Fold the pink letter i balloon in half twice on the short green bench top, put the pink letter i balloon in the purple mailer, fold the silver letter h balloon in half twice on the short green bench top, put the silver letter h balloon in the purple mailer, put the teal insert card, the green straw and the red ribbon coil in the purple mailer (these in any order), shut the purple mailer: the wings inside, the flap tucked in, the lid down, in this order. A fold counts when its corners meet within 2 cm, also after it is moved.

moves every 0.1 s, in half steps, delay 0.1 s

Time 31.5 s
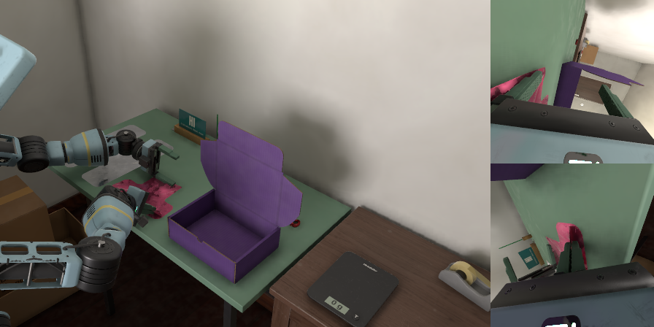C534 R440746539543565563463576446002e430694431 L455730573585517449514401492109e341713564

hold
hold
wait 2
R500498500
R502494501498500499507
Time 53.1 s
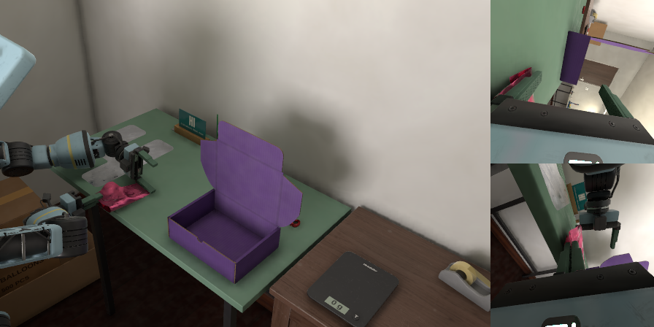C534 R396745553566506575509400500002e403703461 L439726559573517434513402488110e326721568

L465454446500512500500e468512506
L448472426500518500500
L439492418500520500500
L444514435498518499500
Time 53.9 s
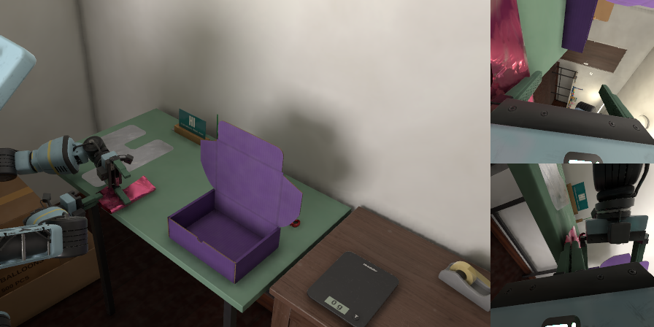C534 R396745553566506574509400500002e403703461 L421728540562517423510401487109e311728567

L498524504
hold
L503506499
hold
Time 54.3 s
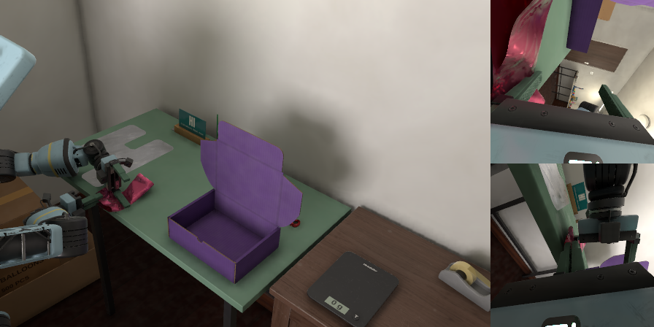C534 R396745553566506575509400500002e403703461 L421731540562517423510401486109e311728567

hold
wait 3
R500504500
R500498500498500504507
R500494500499500502500
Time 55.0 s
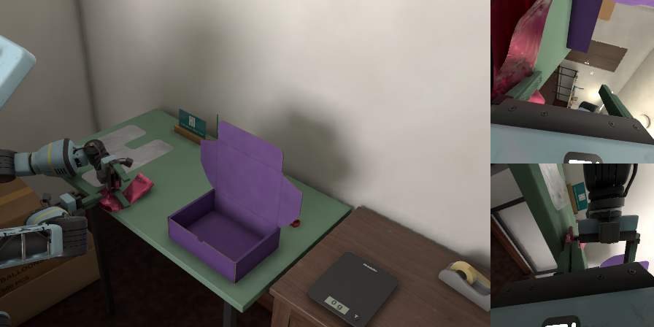C534 R396745553566506575509400500003e403703461 L421731540562517423510401486109e311728567

R500496500499500502509
R502492501
R501498498
R495498493
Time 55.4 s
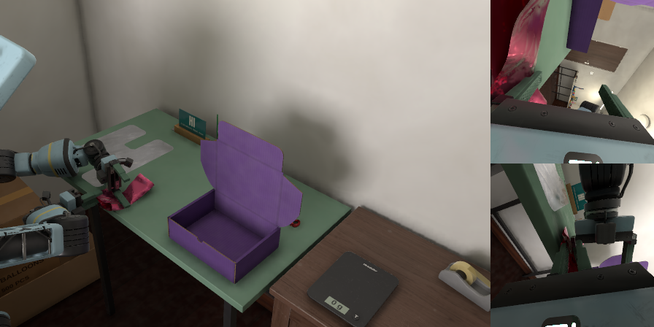C534 R396743553566507574510400500016e404702461 L421731541562517423510401486109e311728567

R486498484
R475500471
R467500460
R462500456
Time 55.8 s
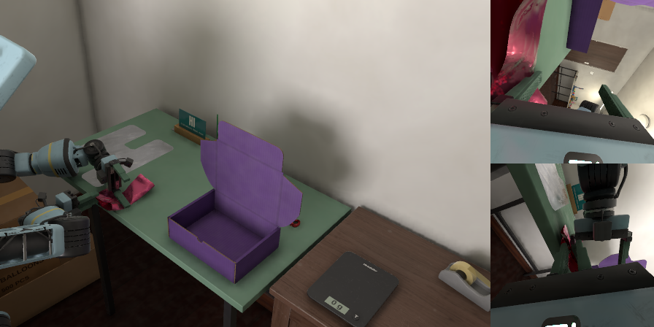C534 R391743547566507575510400500016e405703460 L421731540562517423510401487109e311728567

R463502458
R472502467 L498506495
R482500479504500505507e497518489 L494504490
R489500490528502533500 L488504485
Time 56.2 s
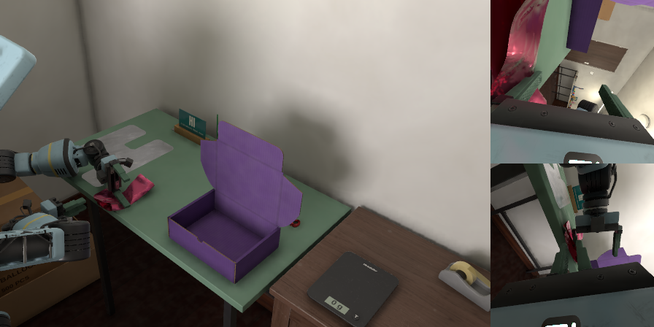C534 R385743540566507575510401500017e405706458 L421731540562517423510401486109e310729567

R496500495552506561507 L485504481
R498500499563506574500 L487504482
R499500502567506575507 L490504488501500503500
R499500502567506575500 L494496495503500506500
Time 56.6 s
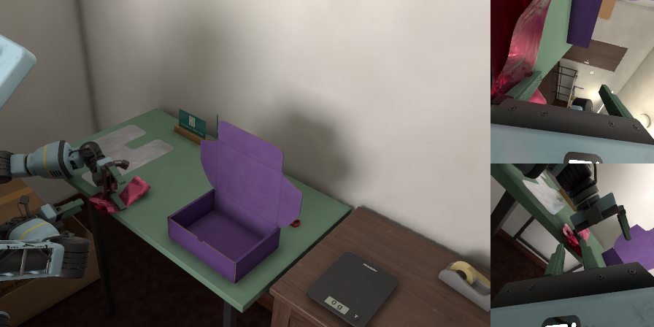C534 R384743539566507574550422463036e403717450 L418731536562517423510401486109e307729566

R500500500567506575506e485542468 L498484499508498511500
R500498500567506575500 L500468504516494517500
R500498500567506575507 L498460508523492521500
R500500500566506577500 L491464518524492524500
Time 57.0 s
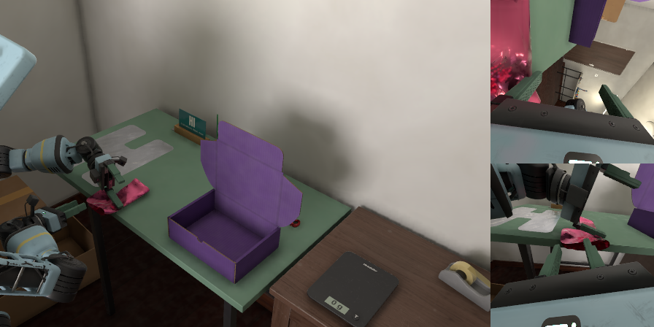C534 R384743539567507574575496433050e399726443 L417725537561533428523406476110e307722574

R500500500566506577507e476534472 L483474527523494525500
R497500501567506575500 L474484541523492525500
R497500501567506575507 L470492550525492526500
R498500499567504575500e473528474 L466496552525492526500
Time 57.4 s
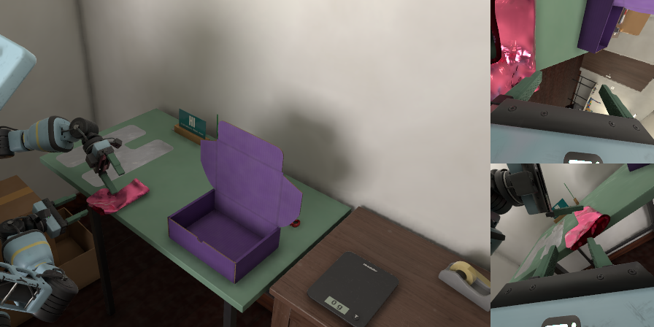C534 R384743539567507574557559443063e393734436 L413721544558554439540416463110e306711582

R500498500567504575506 L466496552525492526500
R500500500566506577500 L465496554523494525500
R500500500561506573500e469522482 L465494554523494525500
R500500500539504543500 L465494554525492526500
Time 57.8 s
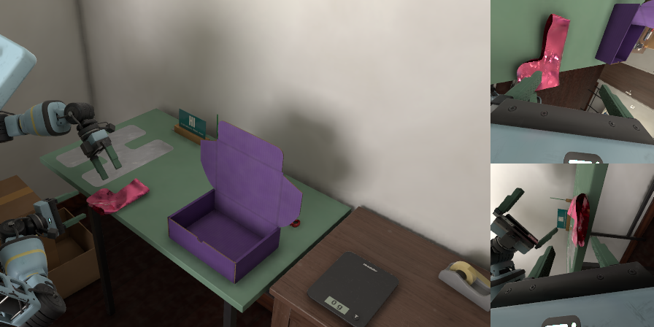C534 R384743539566507574508598483070e386739432 L405721555548574453557433452110e304702588

R500500500513502514500 L465494554525492526500
L466494552525494526500
L468494549522494523500
L473496538518494518500
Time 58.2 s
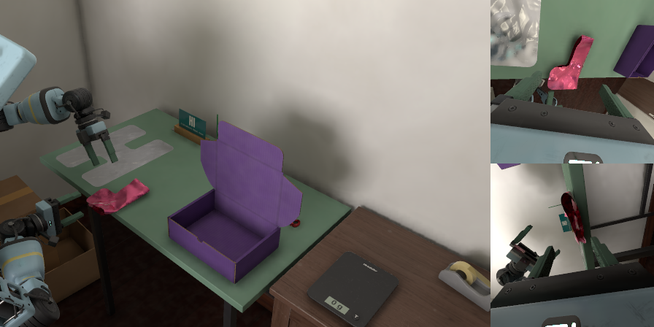C534 R384743539567507574496600495070e385740431 L397719569533591473572458445110e305694591

L481496528513496514500
L490498515
hold
hold
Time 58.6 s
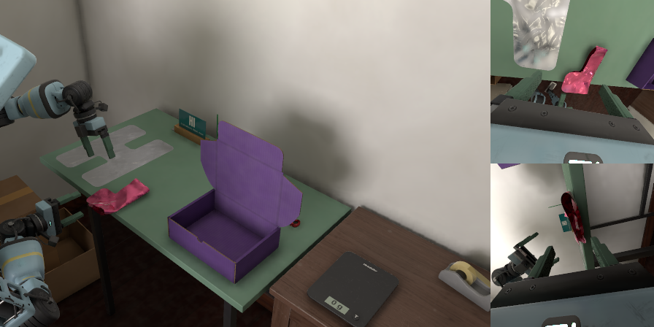C534 R384743539567507574496600495070e385740431 L394718572528594480575465444110e305692591

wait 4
L503500499
hold
L500500500
hold
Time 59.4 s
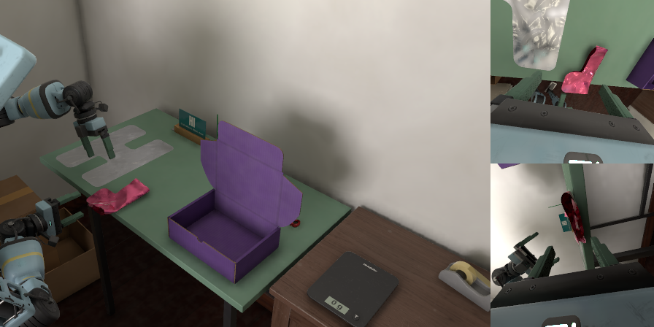C534 R384743539567507574496600495070e385740431 L394718572528594479575465444110e306693591

R503500499
R513504496
R529510492503502499500
R544514494504506497500
R552514500505506496500
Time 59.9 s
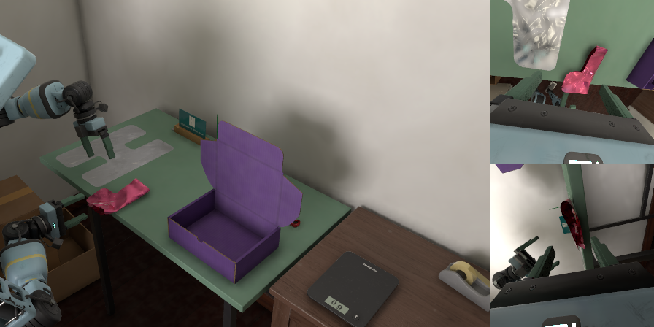C534 R390745538568505573497600496070e387739429 L394718572528594479575465444110e306693591

R545510512
R533504524
R519500524
R512500515
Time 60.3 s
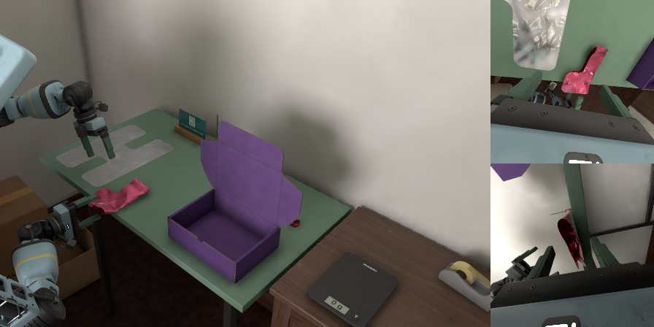C534 R397746542569503572498600498070e389738431 L394719572528594479575465444110e306693591

Re506494510
R502498501
hold
R500500500500502500497
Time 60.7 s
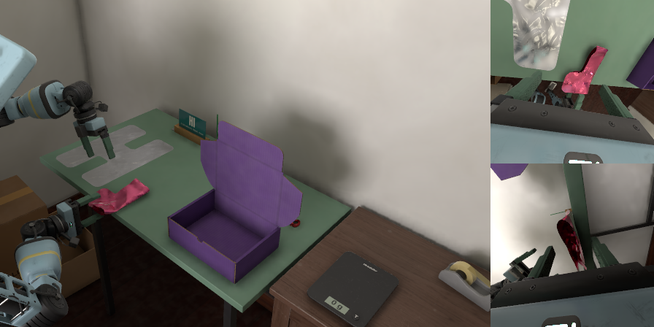C534 R398746542569503572498600497069e390737432 L394719572528594479575465444110e306693591

hold
R500500500500500500497
R500500500
R500500500500500500497
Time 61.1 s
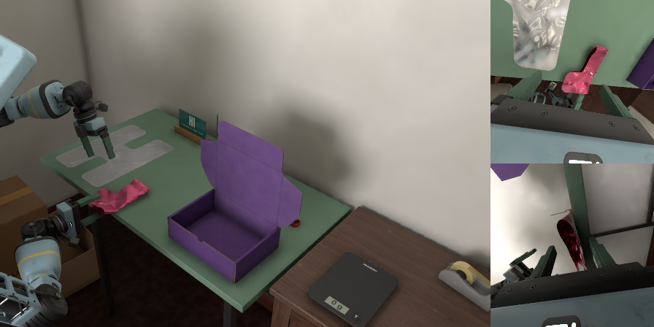C534 R398746542570503572498600497064e390737433 L394718572528594479575465444110e306693591

hold
R500500500500500500497
hold
R500500500500500500497
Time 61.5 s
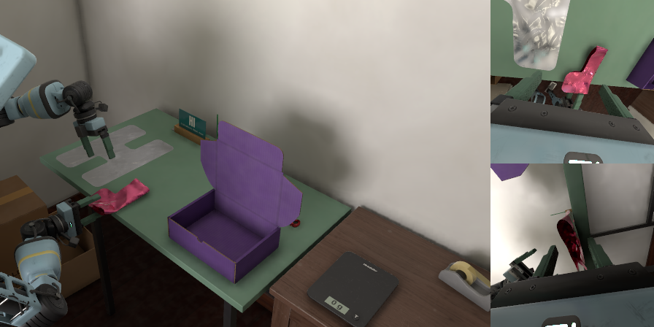C534 R398746542570503572498600497058e390737433 L394718572528594479575465444110e306693591

hold
R500500500500500500497
hold
R500500500500500500497
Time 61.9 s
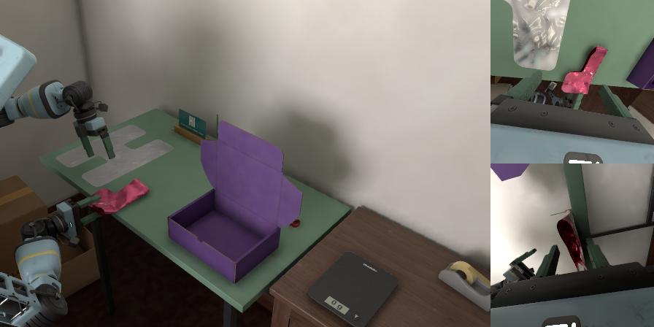C534 R398746542570503572498600497049e390737433 L394719572528594479575465444110e306693591

hold
R500500500500500500497
hold
R500500500500500500497
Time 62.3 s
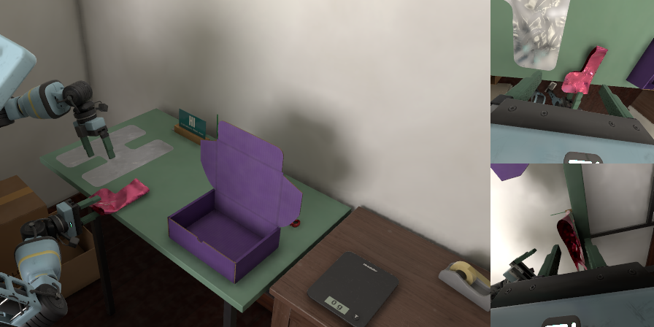C534 R398746542570503572498600497046e390737433 L394719572528594479575465444110e306693591

hold
R500500500500500500497
hold
R500500500500500500497
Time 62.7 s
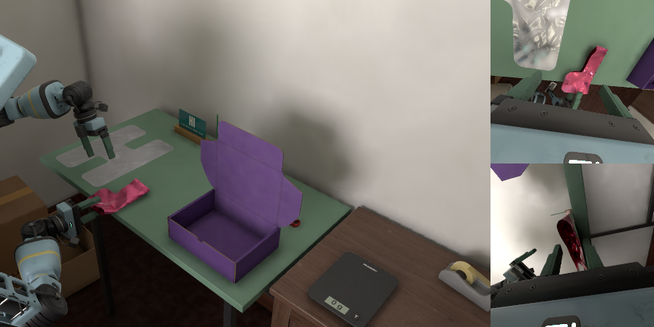C534 R398746542570503572498600497037e390737433 L394719572528594479575465444110e306693591

hold
R500500500500500500497
hold
R500500500500500500497
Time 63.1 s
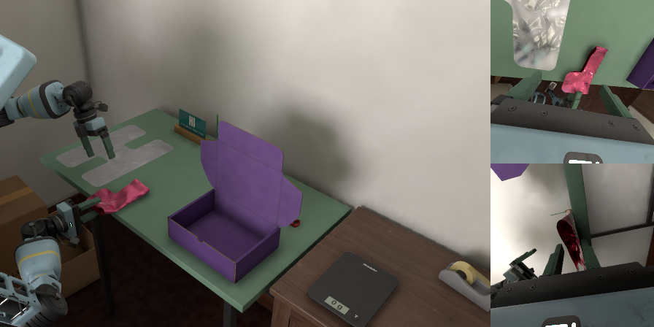C534 R398746542570503572498600497031e390737433 L394719572528594479575465444110e306693591

hold
R500500500500500500497
hold
R500500500500500500497
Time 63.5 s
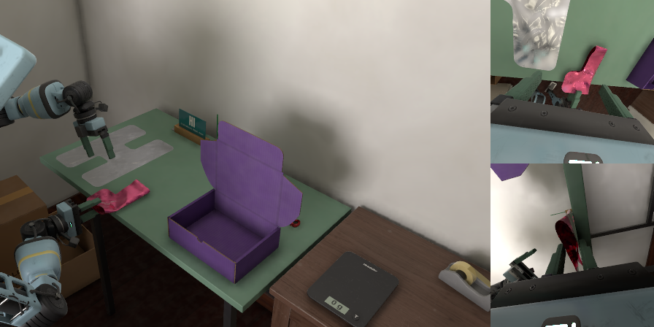C534 R398746542570503572498600497028e390737433 L394719572528594479575465444110e306693591

hold
R500500500500500500497
hold
R500500500500500500497
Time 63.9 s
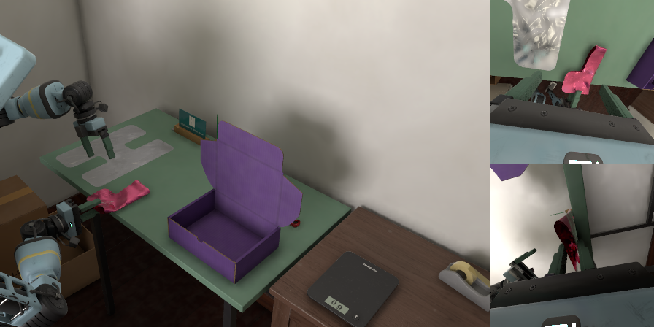C534 R398746542570503572498600497022e390737433 L394719572528594479575465444110e306693591

hold
R500500500500500500497
hold
R500500500500500500497
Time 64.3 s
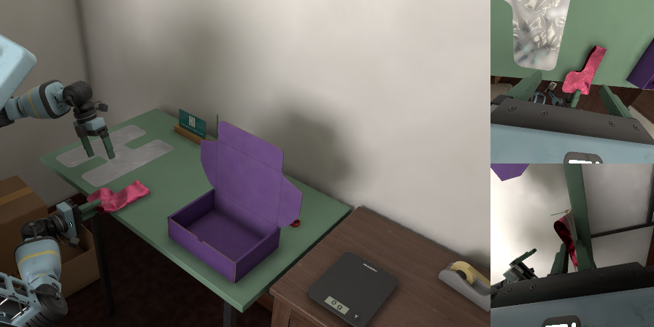C534 R398746542570503572498600497013e390737433 L394719572528594479575465444110e306693591

hold
R500500500500500500497
hold
R500500500500500500497
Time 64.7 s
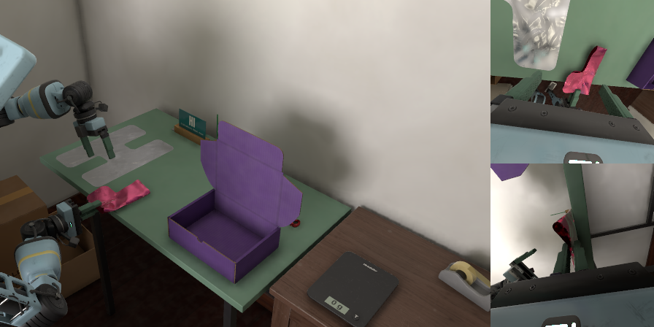C534 R398746542570503572498600497009e390737433 L394719572528594479575465444110e306693591

hold
R500500500500500500497
hold
hold
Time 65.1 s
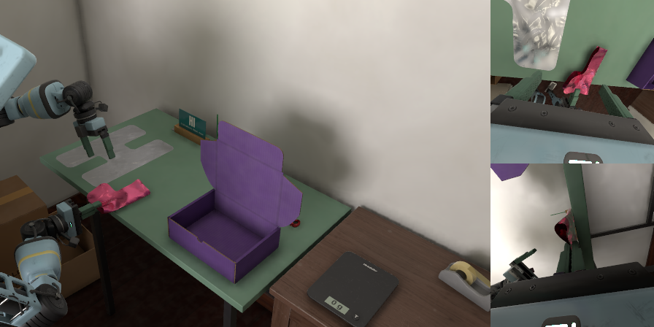C534 R398746542570503572498600497002e390737433 L394719572528594479575465444110e306693591

R500500500500500500507
hold
hold
hold
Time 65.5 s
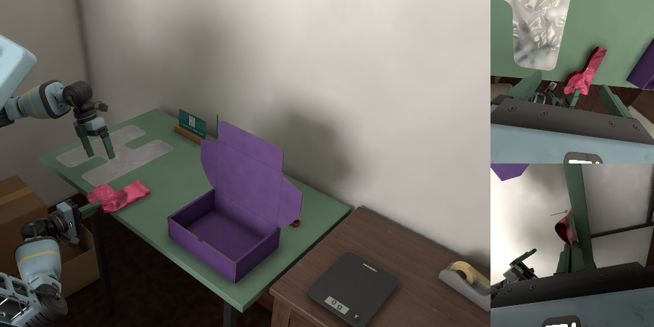C534 R398746542570503572498600497002e390737433 L394719572528594479575465444110e306693591

hold
R499482497499502502500 L501502507503506499500
R498460495498504504500 L501504516505514498497
R497436492497506505500 L500506527506524497500
R502418488495508504500e507490513 L499506533507530495497
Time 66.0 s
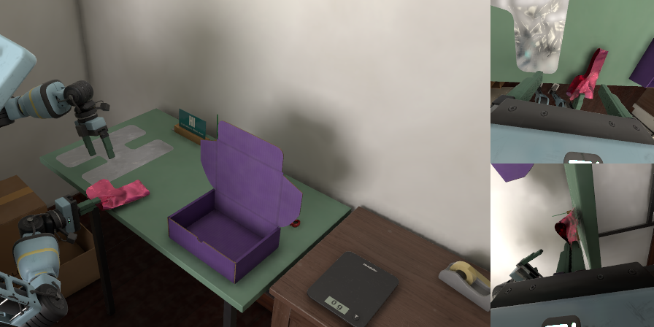C534 R398738541571506570495600496002e390737433 L394719575527594479569466436107e306692591

R520412479495510504500e517486511 L499508536509532496500
R540416471495512506500e525486504 L499508536509534496497
R558428463495512506500e532486494 L501508537509534496500
R570436462495512504500e536484487 L501508537510534494497
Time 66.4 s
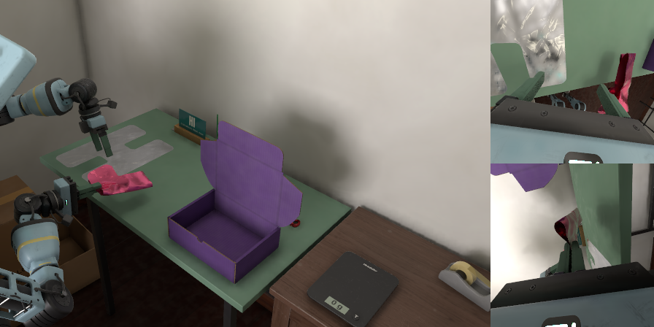C534 R406720535576512564490599492002e395734434 L394721584525594479549469419101e306691592

R578442459495512506500e540482485 L499508536510534494500
R578446459495510506500e540480485 L499508536510534494497
R581452461495510506500e541478483 L500508538510534494500
R585456463496512507500e538476488 L500506538510534494497
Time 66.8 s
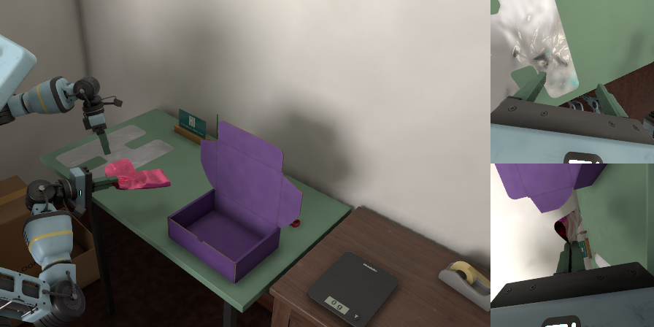C534 R423708526580518557485598489002e404729430 L394723592524595479524473407095e307690592

R583466467496520512500e528478499 L499508536509534496500
R579476469497526514500 L499508536509534496497
R577484473496530516500 L500508538510534494500
R579490474495530518500 L500508538510534494497
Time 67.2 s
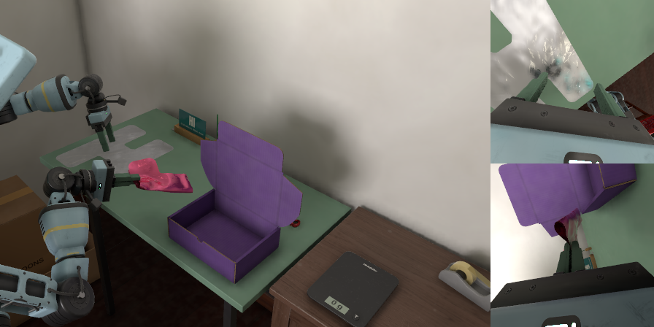C534 R440702519586528542473596490002e409725432 L394724600523595480498480402089e309689592

R581494475495530518500 L499508536510534494500
R583498475495532518500 L499508536511534497497
R583498475497532519500 L500508538511534497500
R581498475497530519500 L500508538510534494497
